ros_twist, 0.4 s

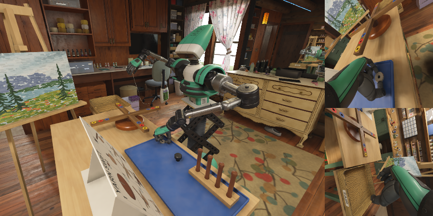R 438 -391 279, 37 -34 -86, 69 72 1, 53, tips 15 13 124, 21 80 126, 4 81 125, -12 81 122, -27 83 109. L 428 318 1, 1 0 -100, -68 73 0, 15, tips 17 -26 106, 17 -68 107, 6 -44 65, -10 -41 58, -21 -41 53. Base. Camera 707 1015 536, -34 -86 -39, -93 37 1

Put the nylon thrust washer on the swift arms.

right_twist: {linear: {x: 0.000, y: 0.000, z: 0.000}, angular: {x: 0.00, y: 0.00, z: 0.00}}
right_gripper: {position: 0.053}
right_thumb: {thumb_x: 0.000, thumb_y: 0.000, thumb_z: 0.000}
right_index: {index_x: 0.000, index_y: 0.000, index_z: 0.000}
right_middle: {middle_x: 0.000, middle_y: 0.000, middle_z: 0.000}
right_ring: {ring_x: 0.000, ring_y: 0.000, ring_z: 0.000}
right_little: {little_x: 0.000, little_y: 0.000, little_z: 0.000}
left_twist: {linear: {x: 0.000, y: 0.000, z: 0.032}, angular: {x: 0.00, y: -0.05, z: 0.00}}
left_gripper: {position: 0.011}
left_thumb: {thumb_x: 0.000, thumb_y: 0.000, thumb_z: 0.000}
left_index: {index_x: 0.000, index_y: 0.000, index_z: 0.000}
left_middle: {middle_x: 0.000, middle_y: 0.000, middle_z: 0.000}
left_ring: {ring_x: 0.001, ring_y: -0.004, ring_z: -0.002}
left_little: {little_x: -0.001, little_y: -0.003, little_z: 0.001}
cmd_vel: {linear: {x: 0.000, y: 0.000}, angular: {z: 0.000}}
